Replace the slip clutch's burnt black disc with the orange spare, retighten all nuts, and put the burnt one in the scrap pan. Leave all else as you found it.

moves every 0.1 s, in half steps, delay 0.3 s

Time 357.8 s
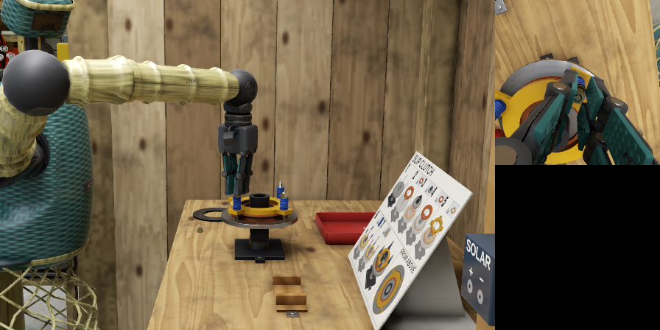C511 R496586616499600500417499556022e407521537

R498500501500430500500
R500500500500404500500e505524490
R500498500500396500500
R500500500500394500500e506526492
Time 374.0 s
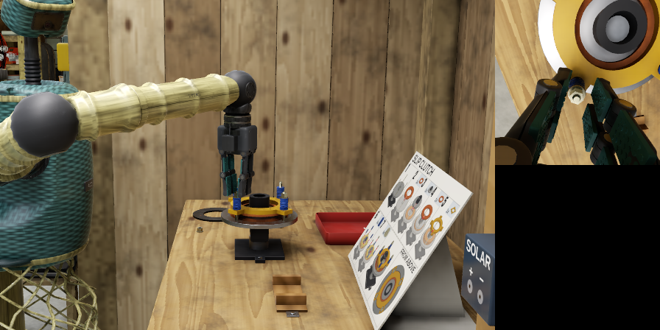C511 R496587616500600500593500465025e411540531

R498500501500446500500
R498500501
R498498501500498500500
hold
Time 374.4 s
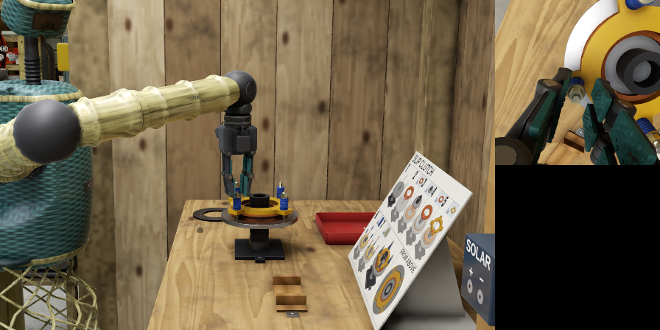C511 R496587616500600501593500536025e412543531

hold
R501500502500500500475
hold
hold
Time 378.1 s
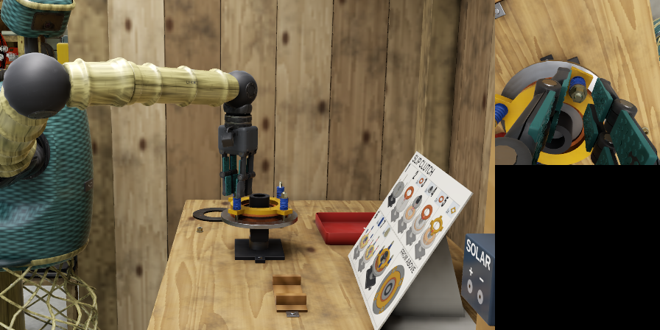C511 R496587617500600500419499559026e407522536

R470470563500412500500e519498513
R465486576498390501500e530502516
R464496580498384501500e534504518
R462506581501384502500e537508518
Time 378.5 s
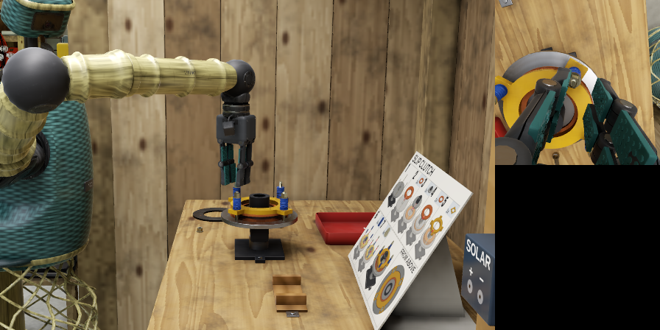C511 R494580620500600500409500542029e407520537

R462512581501384502500e541512520
R462520581501384502500e545516521
R462530581501386502500e549520526
R461542580500384500500e554526527
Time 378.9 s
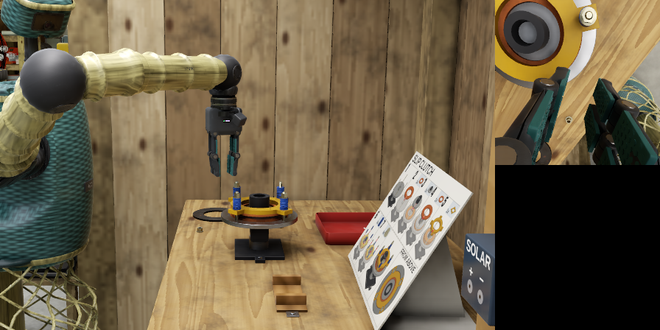C511 R486578637500600499408500461029e414521541

R462554578500384500500e559532531
R465574576501390502500e563540532
R470592569501400502500e563550532
R476608551501424502500e555558526
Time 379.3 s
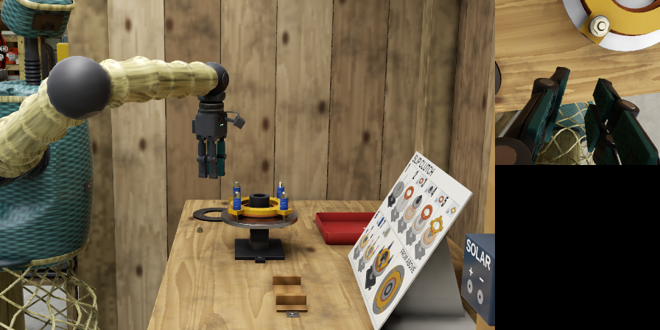C511 R478585654501600499471499404029e425525547

R482612534500450500500e546560518
R490594516502474499500e528550507
R497566505e514534504
R498534501e506518500
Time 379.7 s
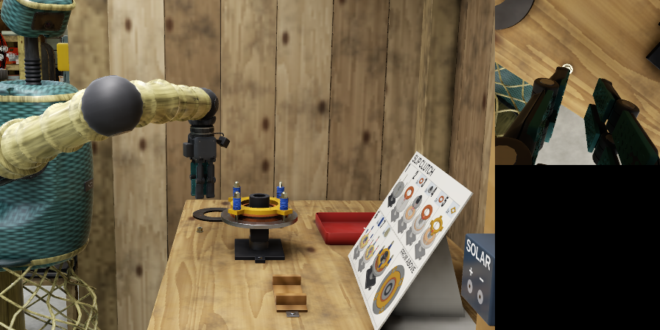C511 R471603668500600499541499409029e438534554

hold
R500500500500500500500
hold
R500502500
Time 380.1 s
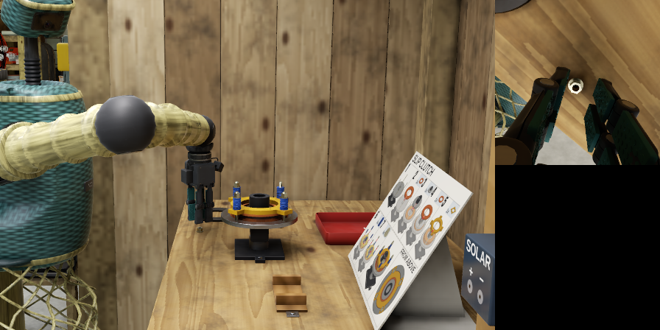C511 R470619671500600500552500414029e442542555

R498512501
R498524501
R498526501
R498524501
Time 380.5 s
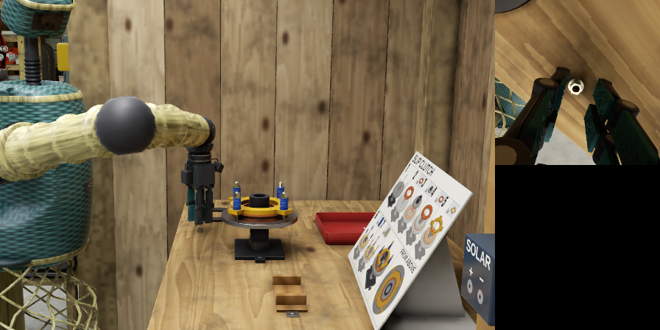C511 R470619671500600500552500414029e442542555

hold
R500504500
hold
R500500500500502500471
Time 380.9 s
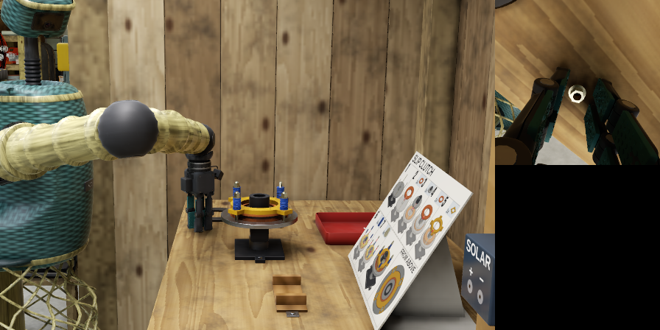C511 R470625671500600500552500414029e444544556

hold
R500498500500500500500
hold
hold
hold
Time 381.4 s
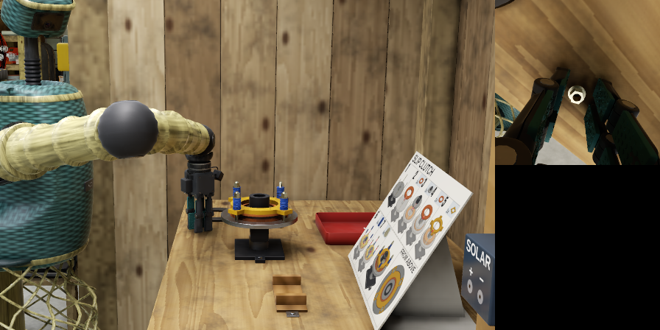C511 R470625671500600500551500414029e444544556

hold
hold
hold
hold
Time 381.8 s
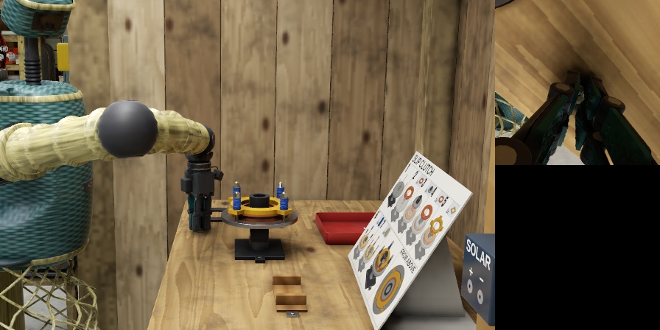C511 R470625671500600500551500414008e443544555

R501472502500498500500e496494498
R503440500500496500500e489478496
R512412495500484500500e482464495
R525396489498468501500e481460493
R542392481498444501500e481466493
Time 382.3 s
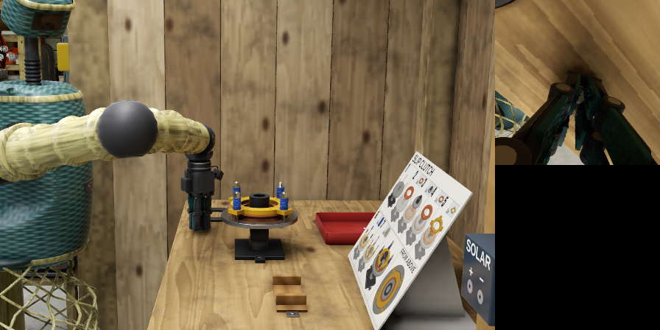C511 R470623671500600500552500414008e443544555

R554400474498426501500e485482492
R560418471500416500500e492498494
R564434470500414500500e499506496
R567448470499412498500e504510499
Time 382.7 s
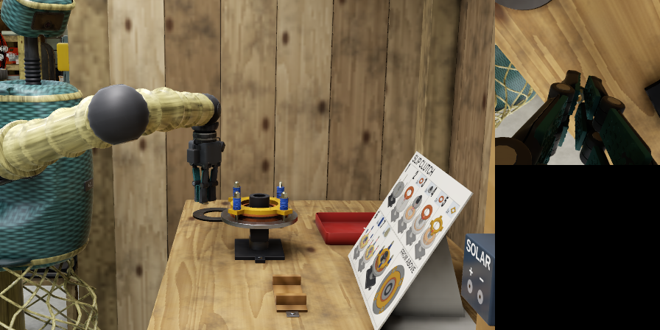C511 R475601668500600500571500429008e439536554

R567458470499412498500e507512502
R564464470499412498500e510514505
R566470469499410498500e511520504
R566476469499410498500e514520507
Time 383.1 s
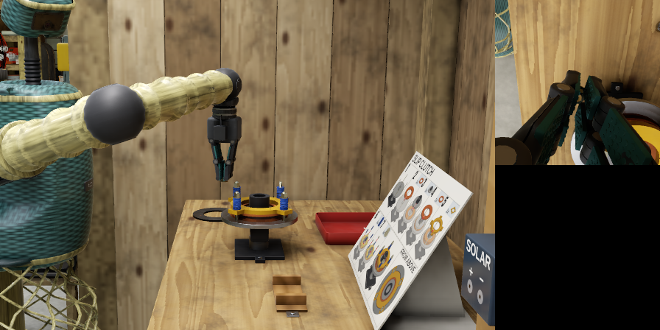C511 R489586662500600501599500485008e438537553

R566482469499412498500e514520507
R564488470499412498500e515514511
R564490470499410498500e515516511
R564496470500412500500e518522511
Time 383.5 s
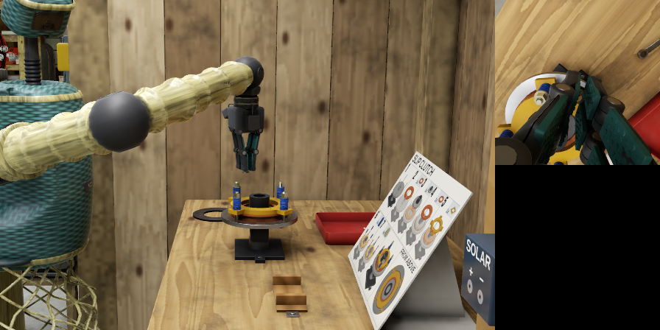C511 R503579655500600501587500549008e440541554

R564502470500414500500e518522511
R548514479499436498500e509506508
R525526489499464498500e497486503
R510520496499484498500e493484498
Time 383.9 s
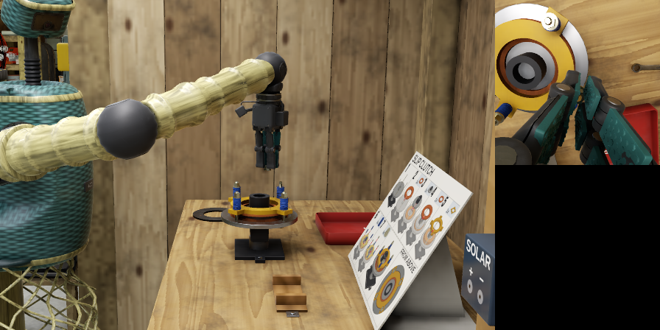C511 R516577648499600501538500592008e444545556

R502508499
hold
hold
R500506503
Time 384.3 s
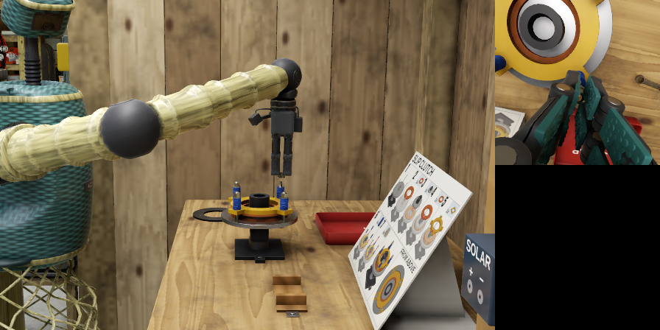C511 R523581645499600500507500600008e445544557

R500512503
R498516501
R498516501
R498516501
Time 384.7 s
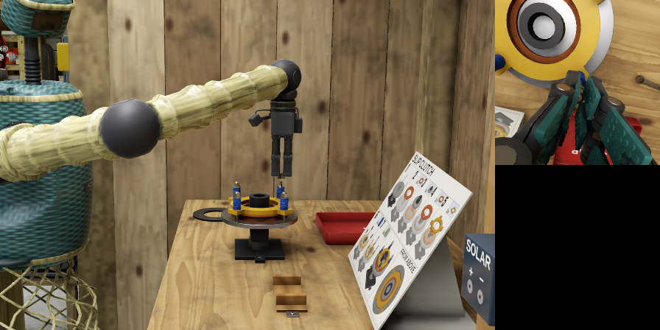C511 R523581645500600500507500600008e444544557

R500516500
R500510500
R501504502
hold
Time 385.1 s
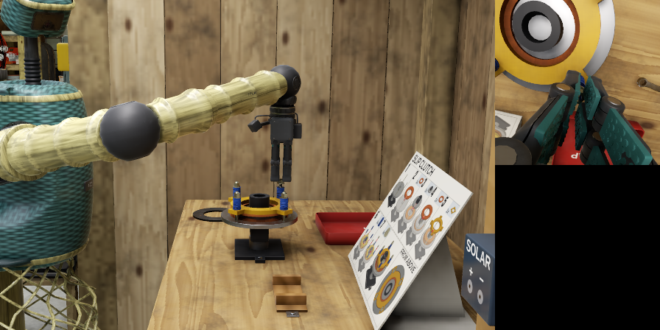C511 R523585645500600500507500600008e444545556

hold
R501504502500544500500e499500498
R501504502500588500500
R501504502500604500500e494486500
R501504502500604500500e496486501
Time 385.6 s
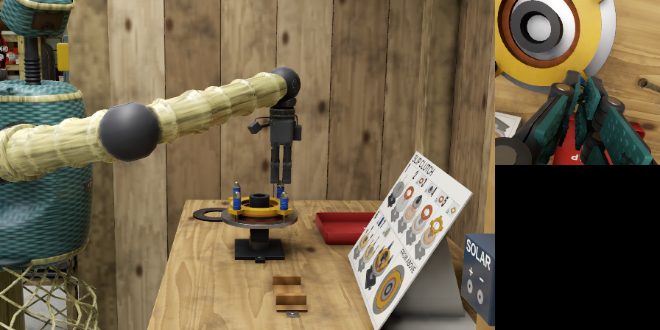C511 R523586645500600500507500600008e444545556

R501504502500604500500e496486501
R501504502500606500500e496484501
R501504502500606500500e496484501
R501504502500606500500
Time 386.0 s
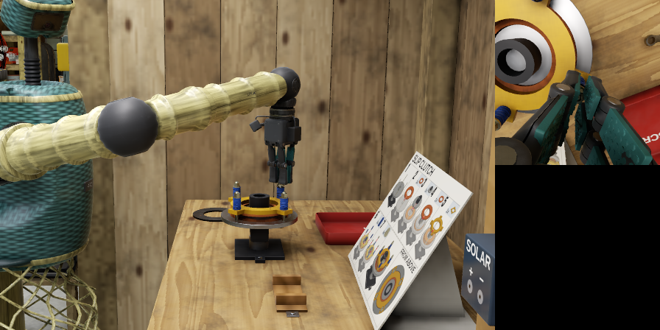C511 R523586645500600500569500572008e443543556

R501502502500606500500e494480502
R501502502500606500500e497486503
R501502502500606500500
R501502502499606498500e495478504
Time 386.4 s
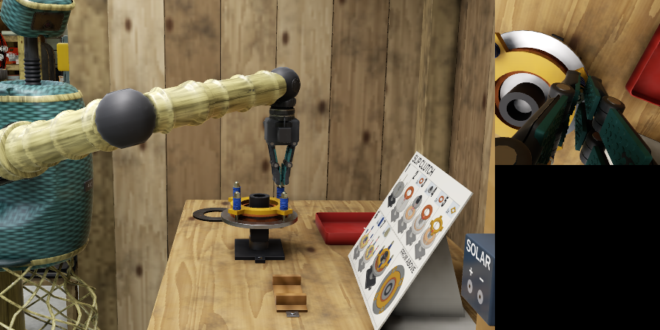C511 R523586645500600500600500502008e442538557

R501502502499606498500
R501502502500606500500e494478505
R501502502500606500500e494480505
R501502502500604500500e494480505
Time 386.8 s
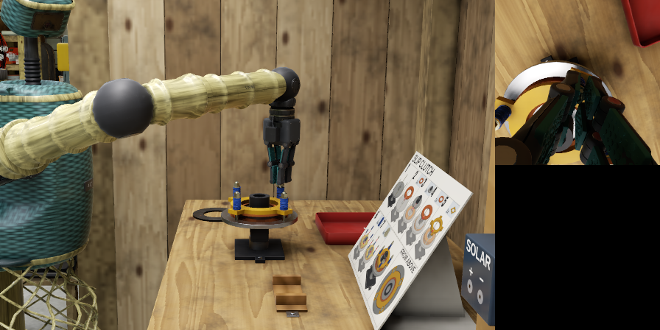C511 R523586645500600500572500431008e441534557

R501502502500606500500e494476505
R501502502500606500500e494474508
R501502502500604500500e494474508
R501502502500604500500e494474508
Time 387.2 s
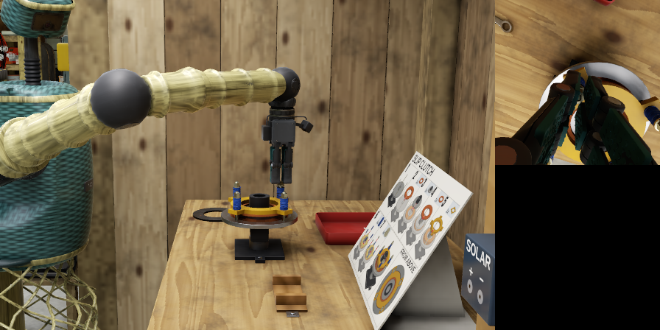C511 R523586645500600500503500400008e440529558

R501502502500604500500e494474508
R500502503499606498500e492472509
R500502503499604498500
R500502503500604500500e492470512
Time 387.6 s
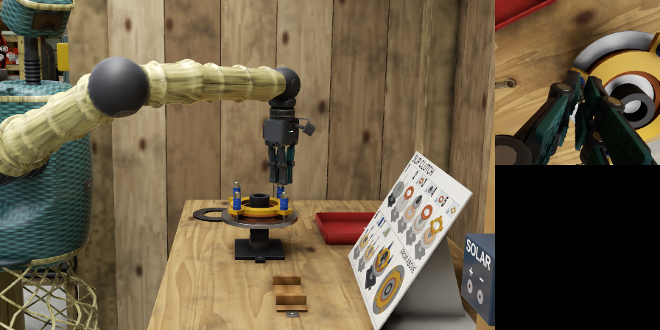C511 R523586645500600500432500427008e438524560

R500502503500602500500e492474512
R500502503500578500500
R500502503500548500517
R500502503500522500500e498496501
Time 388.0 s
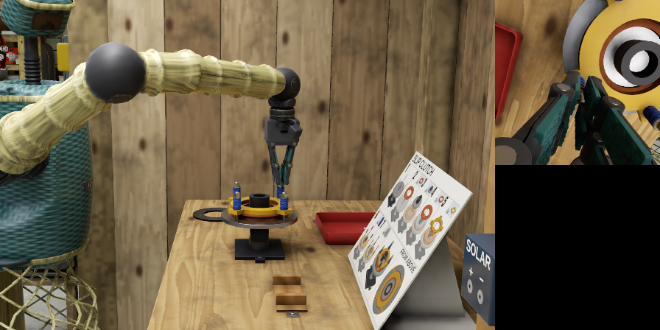C511 R523586645500600500400500496008e437517562

hold
hold
R500498500500498500500
R500498500500464500500
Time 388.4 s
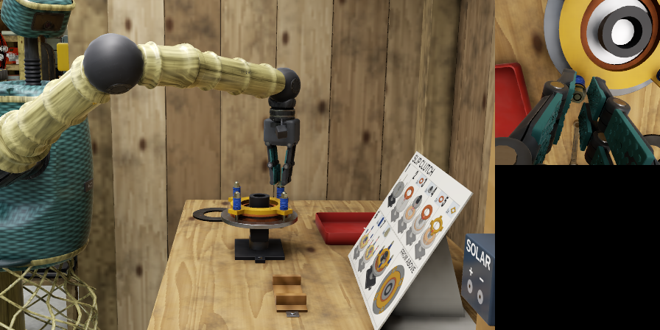C511 R523586645500600500407500537026e436514564

R500498500500422500500e506524489
R500500500500400500500e510534484
R500500500500394500500e509534486
R500500503500394500500e509530489
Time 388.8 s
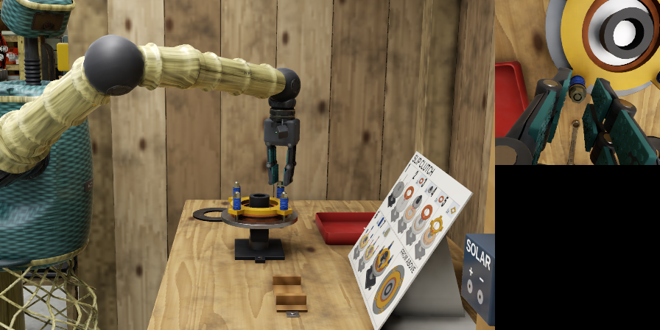C511 R523586645500600500404500527025e436514564

R498500501500394500500e509532489
R500500500500394500500
R500502500500394500500e506526492
R501498502500394500500e509530492
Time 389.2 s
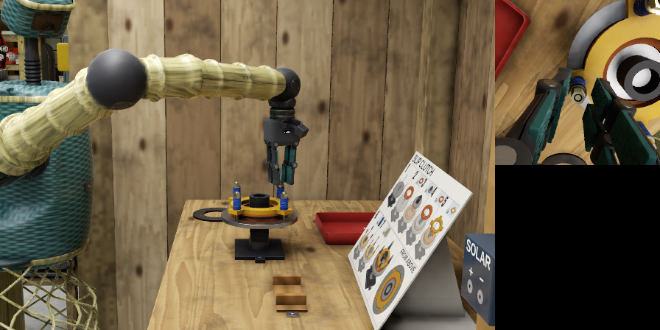C511 R523586645500600500412500453025e438521561

R500500503500394500500
R500500500500394500500e506522495
R498500501499394498500e508528493
R498500501500394500500
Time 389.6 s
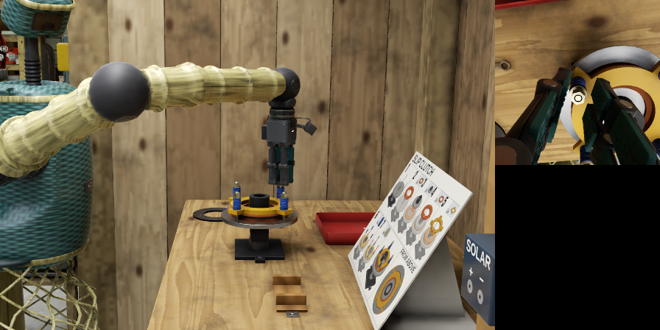C511 R523586645500600500472500404025e439527559

R500500500500394500500e507522496
R500500500500394500500e507526496
R500500500500394500500e507526496
R500500500500394500500
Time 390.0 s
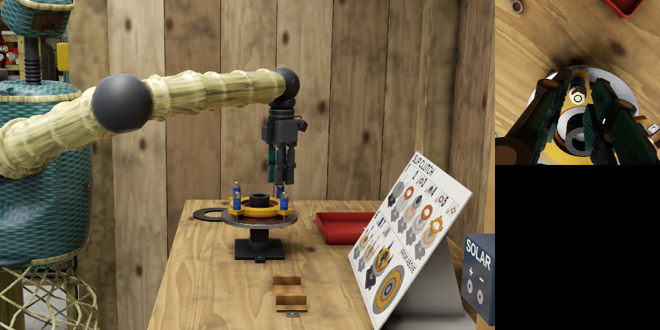C511 R523586645500600500549500413025e441532557

R500498500499394498500e506520498
R498500501499394498500
R500502503500394500500e507522499
R501500502500396500500
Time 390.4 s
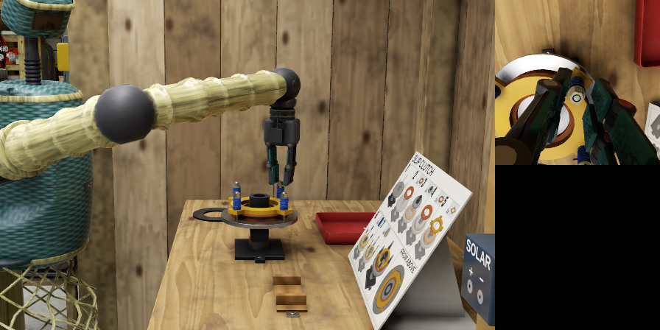C511 R523586645500600501596500474025e442537557

R500500500498396501500e507522499
R498498501498396501500
R500500503500396500500e504518499
R500500500500396500500
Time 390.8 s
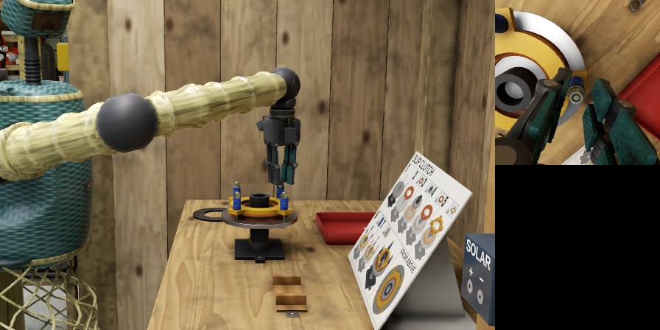C511 R523586645500600501587500550025e443541556

R500500500500398500500e503520497
R500498500500410500500
R498500501500448500500
hold
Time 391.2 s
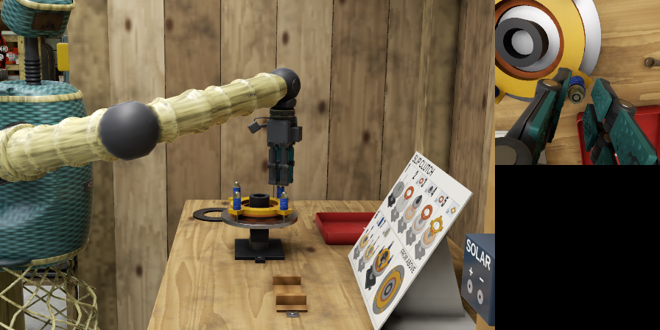C511 R523586645500600500527500596025e444545556

hold
hold
R500500500500500500475
R500500500
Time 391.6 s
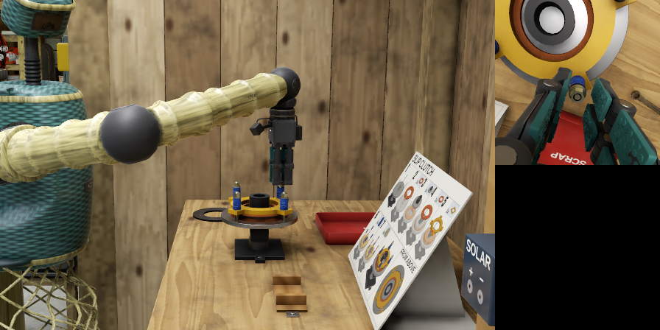C511 R523586645500600500485500599025e444546556

hold
hold
hold
hold
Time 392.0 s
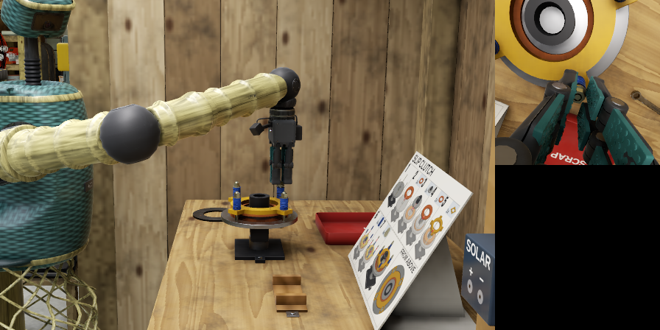C511 R523586645500600500485500599009e444546556

R501500502500514500500e503506500
R501500502500552500500
R501500502500586500500e497490500
R501500502500602500500
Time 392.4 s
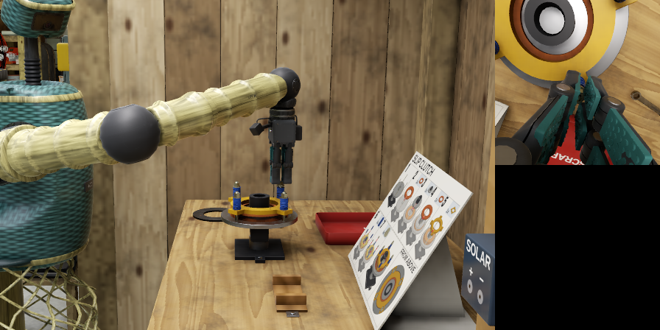C511 R523586645500600500487500599008e444546556

R501500502500604500500e496484501
R501500502500606500500
R501500502500606500500e496484501
R501500502499604498500
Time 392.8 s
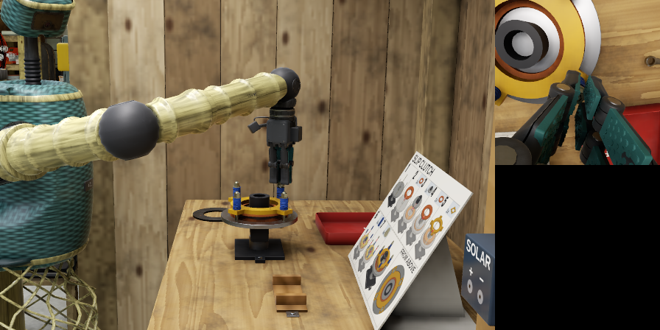C511 R523586645500600500547500588008e444545556

R501500502500604500500e494480502
R501500502500604500500e497486503
R501500502499604498500
R501500502500604500500e495478504
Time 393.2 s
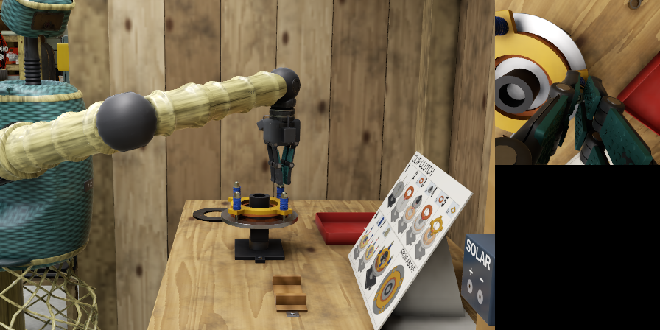C511 R523586645500600500596500530008e443541556

R501500502500604500500e495482504
R501500502500606500500e495480504
R501500502500604500500e495480504
R501500502499604498500
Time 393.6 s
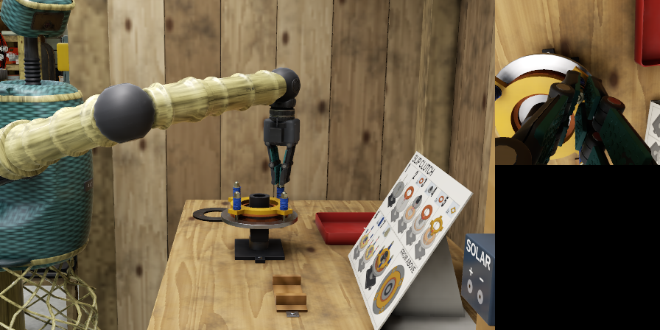C511 R523586645500600500589500454008e442537557

R501500502500604500500e494476505
R501500502500604500500e494480505
R501500502500604500500e495478507
R501500502500604500500e494474508
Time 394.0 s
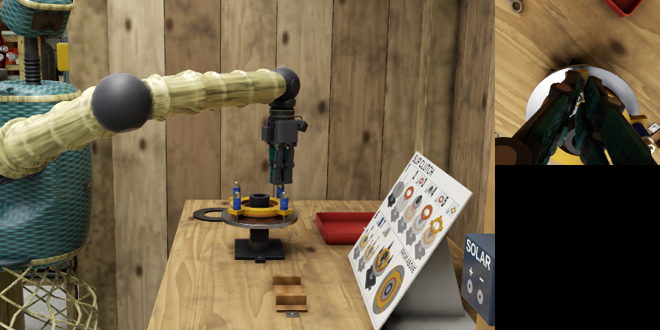C511 R523586645500600500531500405008e441532558

R501500502499604498500e494474508
R500500503500604500500
R501500502500604500500e492472509
R500500503500604500500e494472511
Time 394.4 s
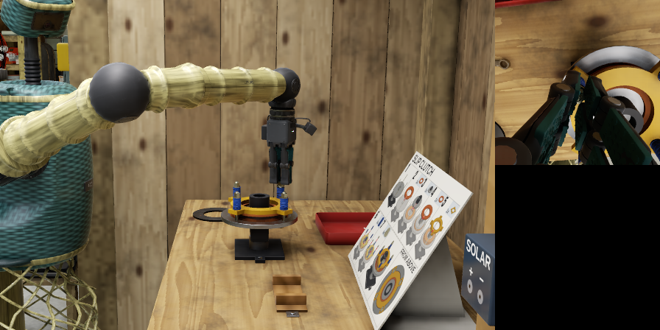C511 R523586645500600500455500411008e439527559

R501500502500604500500e492474509
R500502503500606500500e492470512
R500502503500604500500e492470512
R500502503500578500500
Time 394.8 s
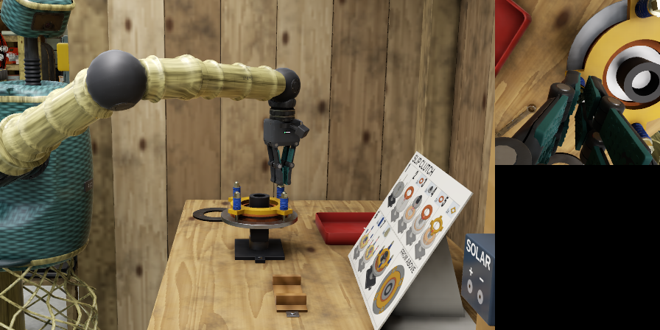C511 R523586645500600500405500468008e438521561

R500500503500546500517e498488507
R500500503500520500500
hold
R500500500
